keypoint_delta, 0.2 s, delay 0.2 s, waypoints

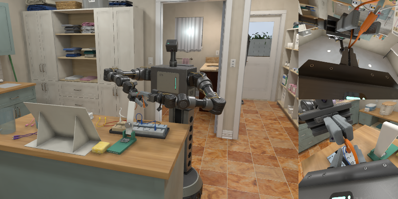R -39 432 1536, 54 42 -73, -76 -11 -63, 36. L -48 356 1552, -85 -14 50, -51 0 -86, 3. Base. Camera 631, 0 25 97, 100 0 0

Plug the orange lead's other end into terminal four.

R500500500501500499501500499 L500501499497499497502499505 B500500499
